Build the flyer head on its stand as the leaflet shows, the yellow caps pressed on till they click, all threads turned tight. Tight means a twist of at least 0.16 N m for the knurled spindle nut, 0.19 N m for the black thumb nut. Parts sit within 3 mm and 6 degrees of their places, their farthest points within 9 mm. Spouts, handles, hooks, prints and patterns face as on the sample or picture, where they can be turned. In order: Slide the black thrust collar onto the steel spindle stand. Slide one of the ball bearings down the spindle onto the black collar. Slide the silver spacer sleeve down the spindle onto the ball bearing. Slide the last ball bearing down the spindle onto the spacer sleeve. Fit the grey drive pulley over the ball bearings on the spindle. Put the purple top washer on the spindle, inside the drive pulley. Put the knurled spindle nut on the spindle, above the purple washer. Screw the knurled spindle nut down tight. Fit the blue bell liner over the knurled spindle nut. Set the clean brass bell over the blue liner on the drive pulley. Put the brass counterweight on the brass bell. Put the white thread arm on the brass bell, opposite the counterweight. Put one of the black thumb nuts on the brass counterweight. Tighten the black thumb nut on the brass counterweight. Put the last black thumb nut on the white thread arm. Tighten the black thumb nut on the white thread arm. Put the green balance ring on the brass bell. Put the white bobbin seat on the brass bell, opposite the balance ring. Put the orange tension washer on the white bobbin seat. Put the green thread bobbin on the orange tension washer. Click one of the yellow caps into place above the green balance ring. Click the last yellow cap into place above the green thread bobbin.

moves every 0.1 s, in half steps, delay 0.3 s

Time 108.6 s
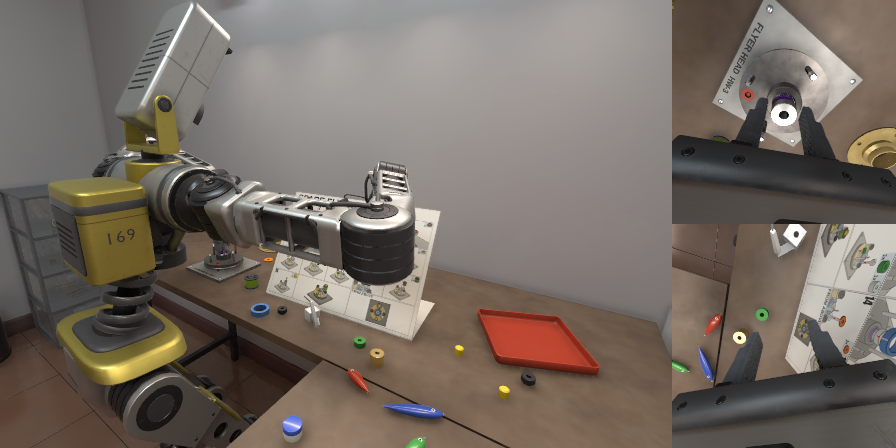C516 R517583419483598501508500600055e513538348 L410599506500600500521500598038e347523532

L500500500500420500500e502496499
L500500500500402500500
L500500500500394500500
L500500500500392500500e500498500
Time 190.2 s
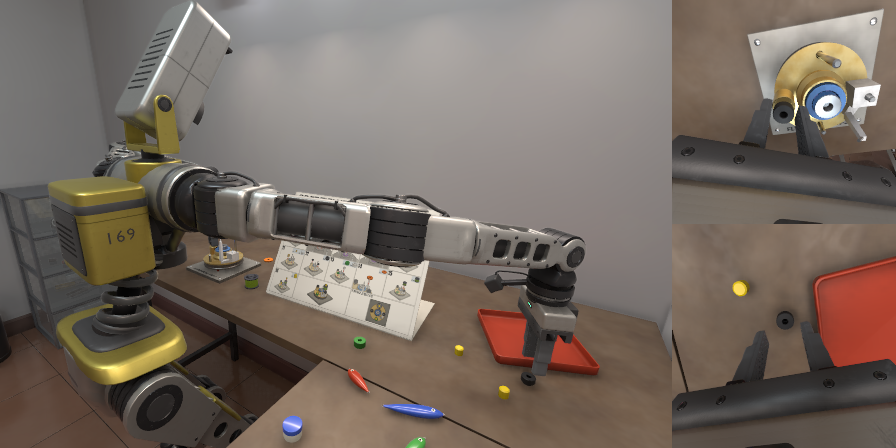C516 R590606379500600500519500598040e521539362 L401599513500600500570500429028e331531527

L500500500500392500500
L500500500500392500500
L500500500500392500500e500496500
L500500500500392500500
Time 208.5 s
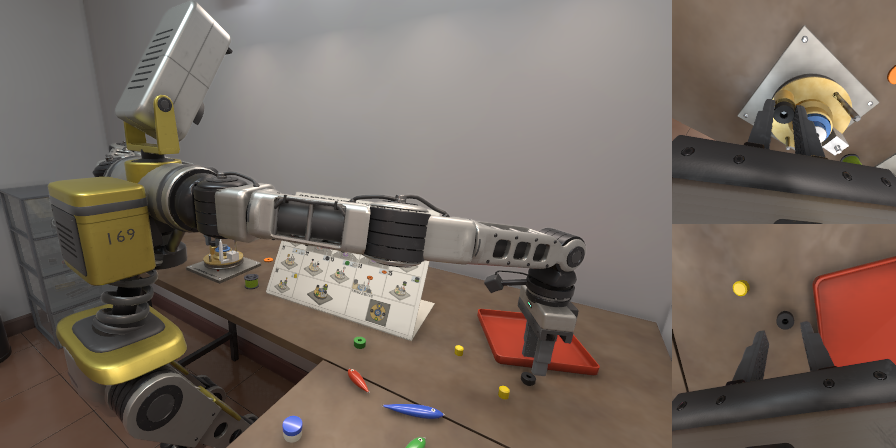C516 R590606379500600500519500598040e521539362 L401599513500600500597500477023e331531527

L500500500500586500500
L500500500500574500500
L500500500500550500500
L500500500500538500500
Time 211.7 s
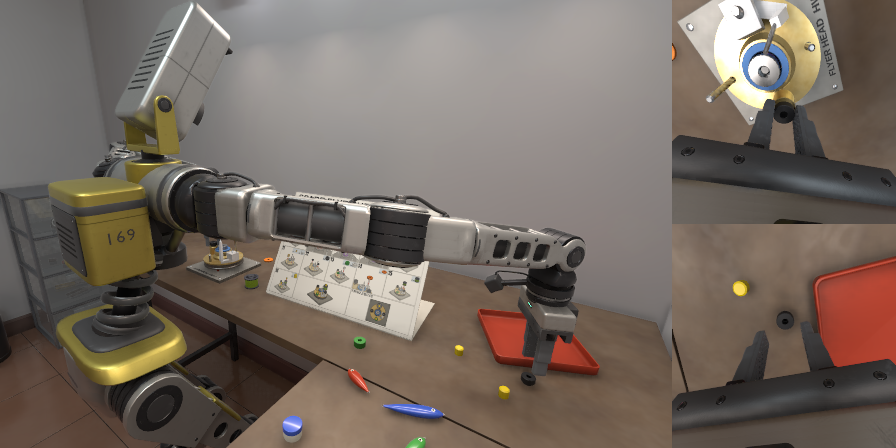C516 R590606379500600500519500598040e521539362 L401599513500600500403500476023e331530527

hold
hold
L500500500500520500500
L500500500500536500500
L500500500500528500500
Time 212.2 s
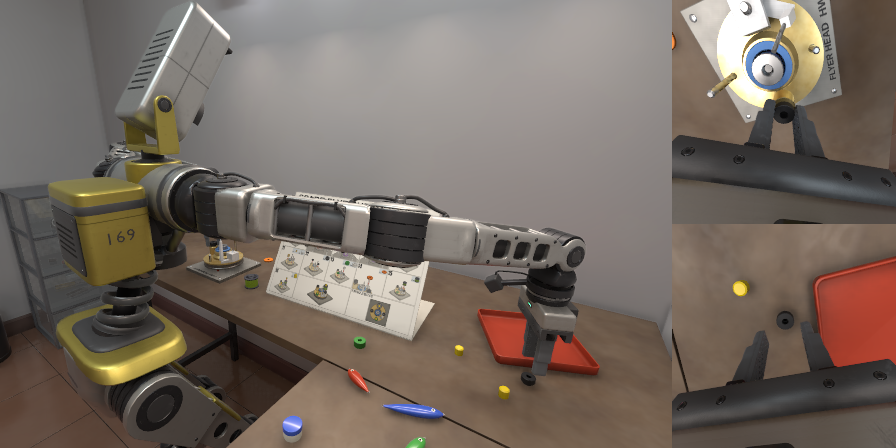C516 R590606379500600500519500598040e521539362 L401599513500600500408500460022e331530527

hold
hold
L500500500500524500500
L500500500500548500500
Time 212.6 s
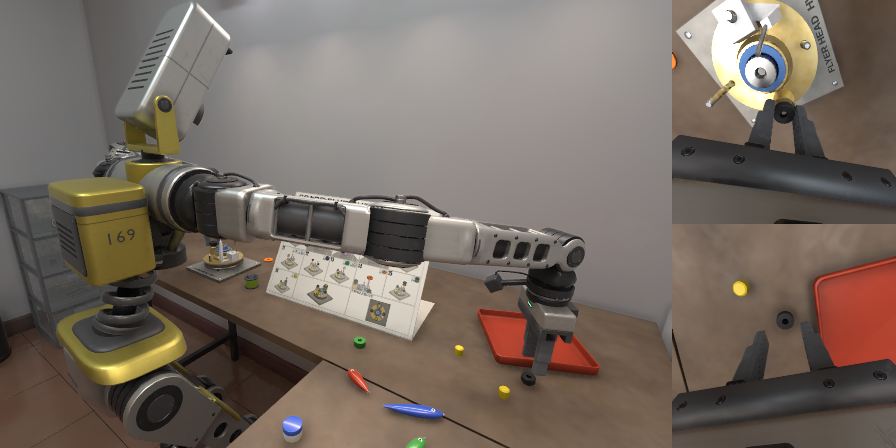C516 R590606379500600500519500598040e521539362 L401599513500600500403500477022e331531527

L500500500500568500500e500494500
L500500500500582500500
L500500500500588500500
L500500500500590500500
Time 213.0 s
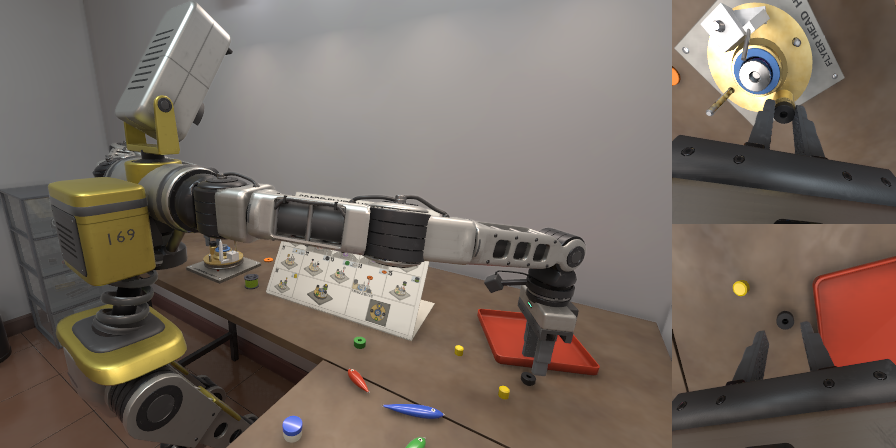C516 R590606379500600500519500598040e521539362 L401599513500600500400500500022e331530527

L500500500500590500500
L500500500500588500500e500494500
L500500500500590500500
L500500500500588500500
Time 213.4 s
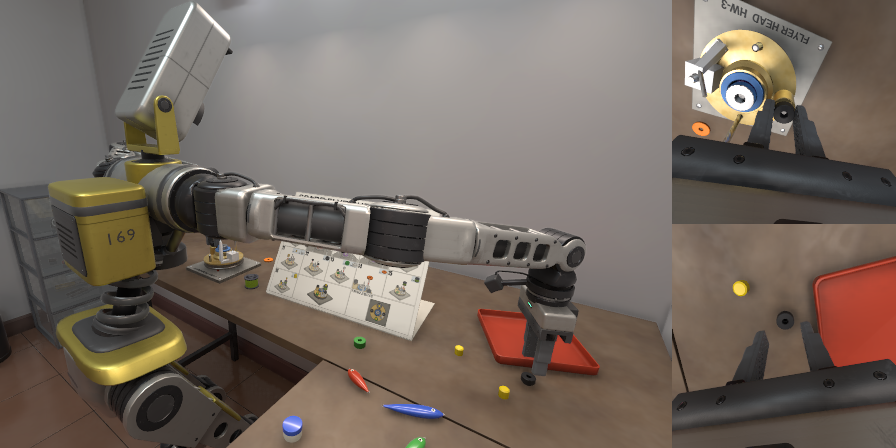C516 R590606379500600500519500598040e521539362 L401599513500600500420500561023e331531527

L500500500500574500500
L500500500500558500500
L500500500500534500500
hold
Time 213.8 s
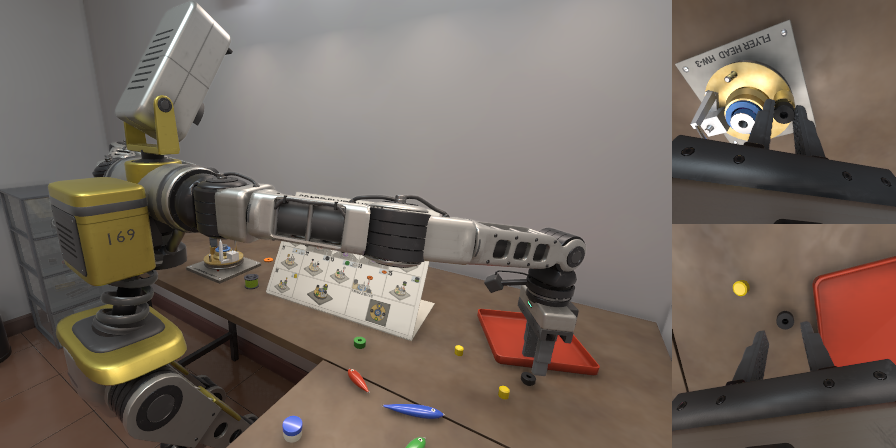C516 R590606379500600500519500598040e521539362 L401599513500600500472500596023e331530527

L500500500500504500500
hold
hold
L500500500500520500500
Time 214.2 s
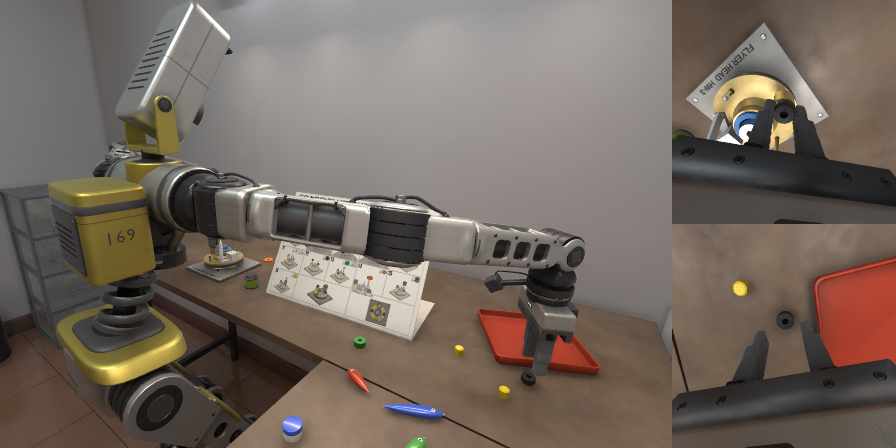C516 R590606379500600500519500598040e521539362 L401599513500600500492500600023e331530527

L500500500500538500500e500494500
L500500500500528500500
L500500500500510500500
hold
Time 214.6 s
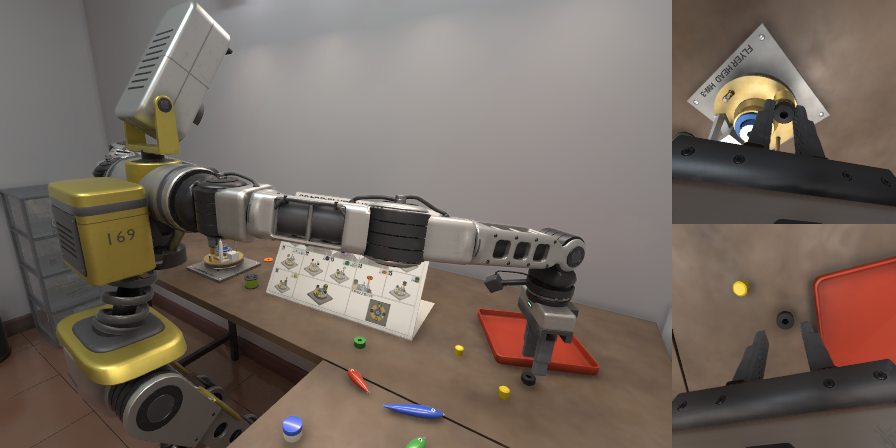C516 R590606379500600500519500598040e521539362 L401599513500600500502500600023e331530527

hold
L500500500500502500510
L500500500500502500506
hold
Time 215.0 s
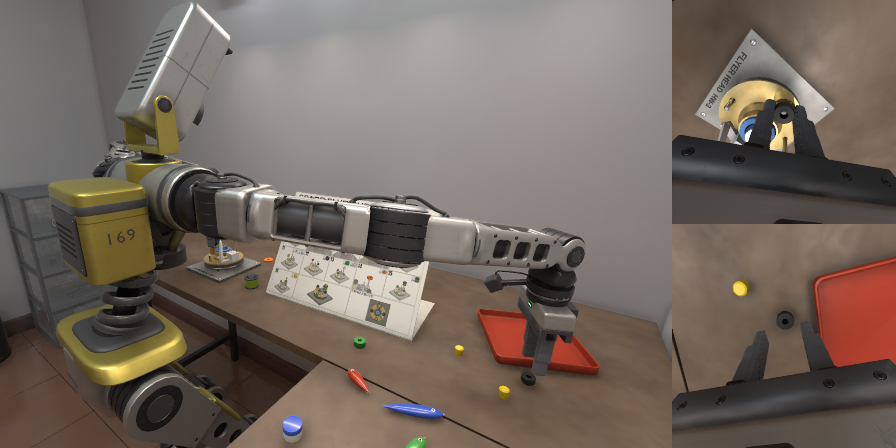C516 R590606379500600500519500598040e521539362 L401599513500600500510500599022e331530527

hold
L502500499500488500500
L502500499500468500500
L500500500500446500500
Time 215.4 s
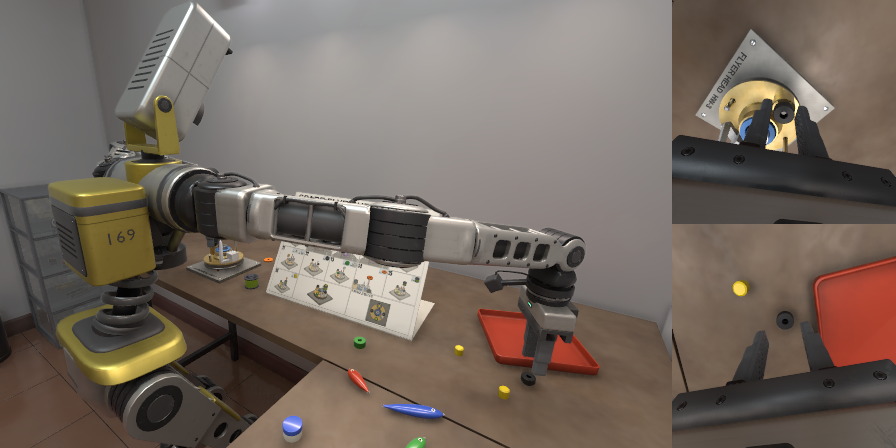C516 R590606379500600500519500598040e521539362 L401599513500600500511500599028e331530527

L500500500500430500500
L500500500500428500500
L500500500500438500500e500496500
L498500501500458500500
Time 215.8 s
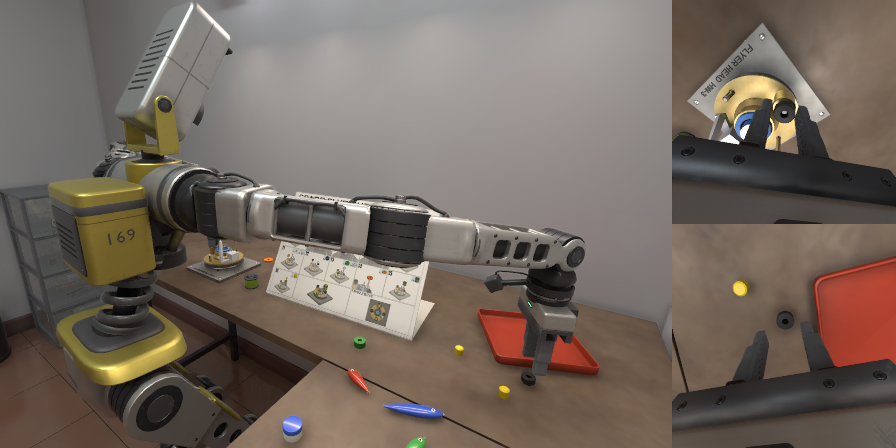C516 R590606379500600500519500598040e521539362 L401599513500600500481500598028e331530527

L500500500500482500500
hold
hold
L500500500500500500472
